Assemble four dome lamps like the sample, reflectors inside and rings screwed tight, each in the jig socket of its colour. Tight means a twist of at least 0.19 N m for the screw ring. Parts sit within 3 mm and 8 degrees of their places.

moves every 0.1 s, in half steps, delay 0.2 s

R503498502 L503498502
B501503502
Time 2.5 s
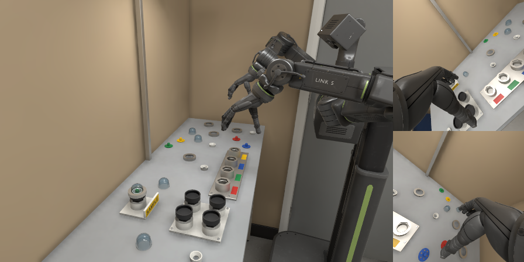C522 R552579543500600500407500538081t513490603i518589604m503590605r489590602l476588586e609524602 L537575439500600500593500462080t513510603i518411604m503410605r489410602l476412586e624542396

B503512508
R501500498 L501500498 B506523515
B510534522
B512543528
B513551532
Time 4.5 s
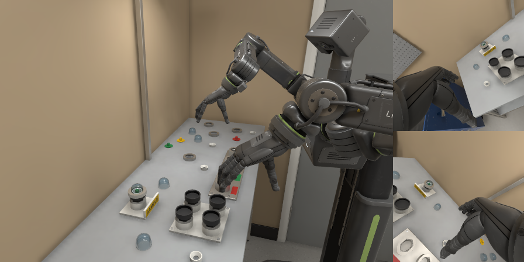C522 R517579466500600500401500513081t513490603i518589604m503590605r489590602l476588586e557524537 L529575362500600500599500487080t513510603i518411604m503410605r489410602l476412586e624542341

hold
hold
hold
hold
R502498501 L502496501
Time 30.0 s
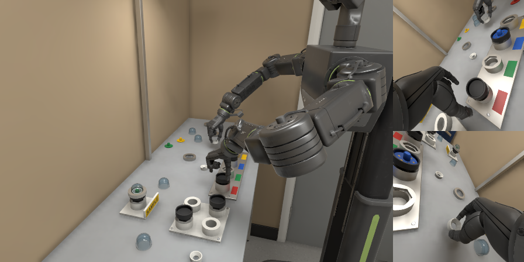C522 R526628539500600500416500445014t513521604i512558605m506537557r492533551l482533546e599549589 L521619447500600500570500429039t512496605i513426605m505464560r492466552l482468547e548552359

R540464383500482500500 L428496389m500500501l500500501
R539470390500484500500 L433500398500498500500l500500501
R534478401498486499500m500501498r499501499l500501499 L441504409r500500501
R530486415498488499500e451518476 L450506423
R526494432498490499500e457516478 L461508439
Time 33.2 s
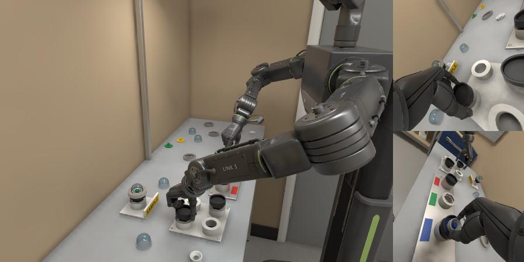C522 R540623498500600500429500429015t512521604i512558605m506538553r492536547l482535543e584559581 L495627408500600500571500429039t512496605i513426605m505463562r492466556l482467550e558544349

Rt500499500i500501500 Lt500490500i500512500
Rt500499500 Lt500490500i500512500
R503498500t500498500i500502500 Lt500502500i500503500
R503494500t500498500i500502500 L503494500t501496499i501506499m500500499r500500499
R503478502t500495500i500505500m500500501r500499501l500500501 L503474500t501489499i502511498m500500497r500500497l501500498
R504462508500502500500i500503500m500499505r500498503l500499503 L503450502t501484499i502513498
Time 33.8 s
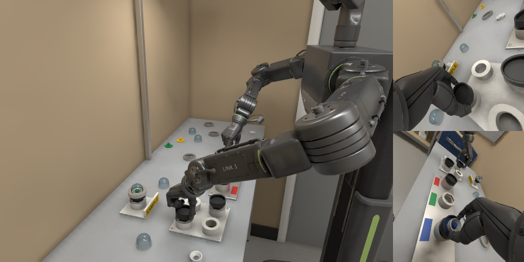C522 R540623498500600500429500429018t512519604i512560605m506538553r492536547l482535543e584559582 L495627408500600500571500429031t512492605i512433606m505463562r492466556l482467550e558544349

R509456532500504500500t501497500r500499505 L509422512i501513498m500500497e515468486
R515460561500506500500m500500505l500498504 L518406526t501483498i501516497m500500497r500500498l501500498
R521474593500510500500m499500505r500500502l500500503 L536408562r500500498
R526488613500512500500r500501503 L556422596m500500497r500500498l501500498
R529504626500512500500m500499503l501500501 L568442623
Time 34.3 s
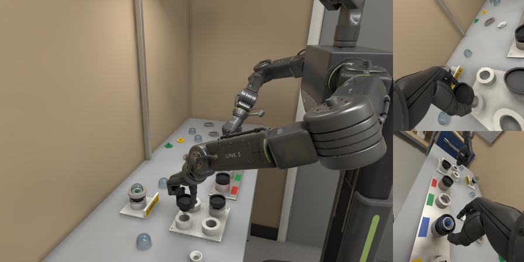C522 R541616503500600500428500431024t512515604i512564605m506537557r492534551l482534546e589554585 L496616409500600500571500430029t513491605i513434605m505463558r492466553l482467548e561540346

R529514629500512500500m500500502r500500502l500500501 L576460633t500484498m500500498r500500498l500500498
R528520627500514500500r500500501l500500501 L578478637m500500498r500500498e432500552
R527524625500514500500l500500501 L579490638
R526528623501514498500r500499501 L580500637
R527530622501512498500 L580510637m500499498r500499499l500499499
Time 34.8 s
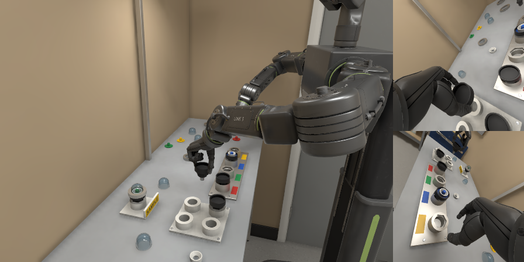C522 R546616529500600500422500438024t512514604i512564605m505537562r492535554l482533549e614544592 L509603434500600499571500429029t513491605i513434605m505463555r492467550l483467545e554538351

R526532616501512498500 L576522629503502500500
R525532608502512501500r500500501 L569532618e433544614
R521532593502510501500 L559540598e450546605
R519528579502508501500 L549546578r500499499l500499499
R516526562500506500500 L537548555
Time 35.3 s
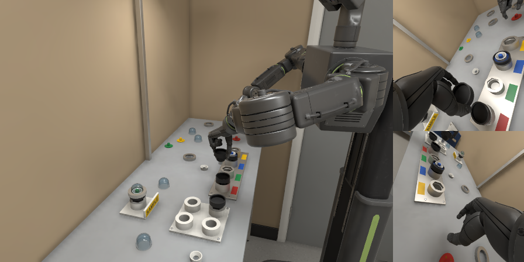C522 R551623555500600500416500445024t512514604i512564605m505537562r492534555l482533549e627538591 L526606463500600499571500429030t512491605i513434605m505462553r492466548l482466544e536545373

R513520547500506500500 L525546536
R507514530 L514536518
R505510516 L507524508r499499499
R504506508
hold
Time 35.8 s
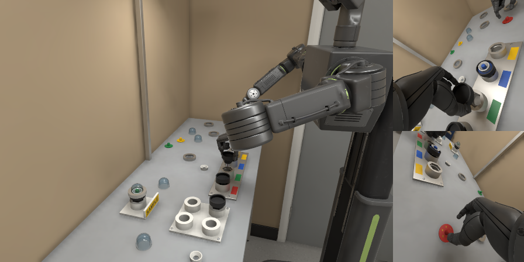C522 R554629569500600499414500450024t512514604i512564605m505537562r492534556l482533550e629537591 L533616476500600500570500429030t512491605i513434605m505462552r492465547l482465543e531555387

hold
hold
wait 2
R501496496 L502500497
R502496494 L502500494
hold
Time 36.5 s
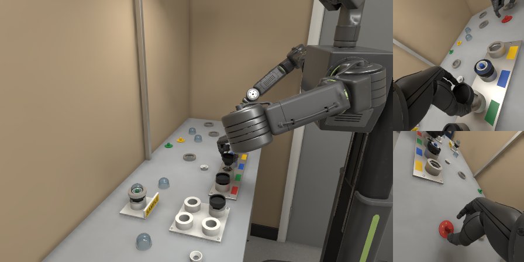C522 R555630570500600500413500450024t512514604i512564605m505537562r492534556l482533550e629538591 L533618477500600500570500429030t512491605i513434605m505462552r491464547l482465543e532556388

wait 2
L501498498
hold
R501504498t500505500i500495500l501499501 L501504498
R501516498 L498516499
R503526500t500505500i500495500 L498528499
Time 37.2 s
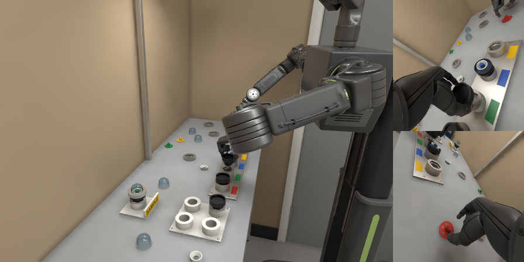C522 R555630570500600500413500450023t513515604i512564605m505537562r492534556l482533550e629538591 L533618476500600500570500429030t512491605i513434605m505462552r491464547l482465543e532556387

R503530500t500504500i500496500 L498534499
R501526498t501504499i501495499r500500499l500500499 L500532497
R501520498t500501500i500498500 L501528498
Rt500502499i500496499 L501520498
R502504497t500507498i501492498m500500498r500500498l500501499 L502514497e501504506
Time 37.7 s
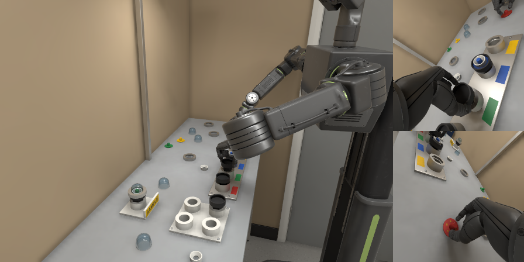C522 R555636570500600500413500450012t513522604i513557605m505537562r492534555l482533550e626540591 L533625476500600500570500429030t512491605i513434605m505462552r491464547l482465543e533560388

Rt500501500i500499500m500499500r500500501l500500501 L502510497
Rt500504500i500496500m500500499r500500499l500500499
Rt500496501i499505501m500500501r500500501l500500501
Rt500497501
hold
hold
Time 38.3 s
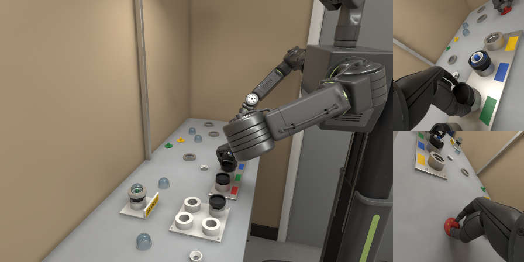C522 R555636570500600500413500450007t513525604i513553605m505536561r492534555l482533549e625540591 L533627476500600500570500429030t513491605i513435605m505462552r491464547l482465543e533561388

Rt500505500i500497500 L500500497t500492499i501508499
Lt501500500i500501500
Rt500505500i500496500 Lt500501500i500499500
Rt500504500i500496500 Lt500501500i500498500
Lt500502500i500498500
Rt500502499 L502494497t500502500i500497500
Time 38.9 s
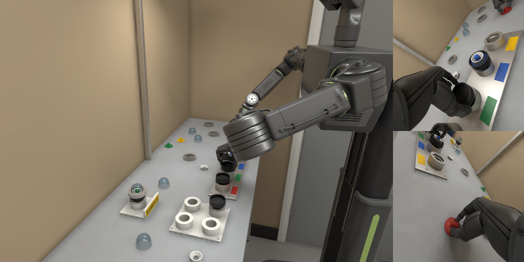C522 R555636570500600500413500450006t513527604i513554605m505537562r492534555l482533550e625540591 L532627476500600500570500429032t513493604i513434605m505462552r491464547l482465543e533561388

R501496498t500508498i501493498m500500499r500500499l500500499 L502478497t500504500i500496500
R502492497t501513495i502488495m500500497r500500497l500500498 L502462494t500502500i500496500m500500502r500501501l500500501
R500476490t501514495i502487495l501500498 L495452474t499500500i500497500m500501505r500502503l501502502
R497458478i502487495m500500497l501500498 L486450448r500501505l500501504
R489446447m500500497r500500498l501500498 L477458416m500500505e523448415
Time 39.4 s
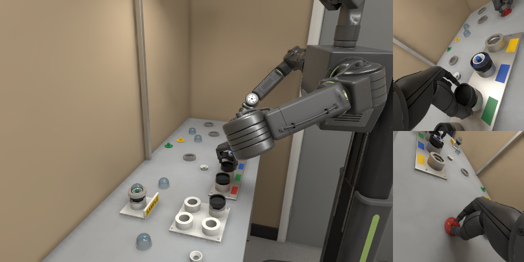C522 R555636570500600500413500450002t513529604i513551605m505537561r492534554l482533549e625540591 L533624476500600500570500429038t513496605i513429605m505462553r491465547l482465543e533559388

R483444418r500500498 L471470394t500499500m500500505r500500502l500500502
R474446387m500500497r500500498l500500498 L468482382r500500502l500500501
R469450367 L468490379m500500503l500500501
R465456355t502513496m500500498r500500498l500500498 L468496379r500500502l500500501
R463462351m500500498r500500498 L468500379m500500501r500500502l501500501e578464411
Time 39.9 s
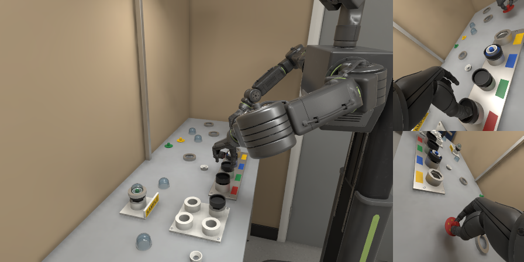C522 R552626558500600500414500450001t513530604i513550605m505537557r492534551l483533546e627538591 L527616459500600500570500429037t512495604i513427605m505463561r491466552l482467547e539550369

R463466348e391542496 L466504378l501500501e580464422
R463470348e371542486 L466506378r500500502l500500501
R465474349m500501498r500501499l500501499e355546470 L465510379l500500501
R466478348e349554453 L466512381l500500501
R465480345 L466516381e570494460
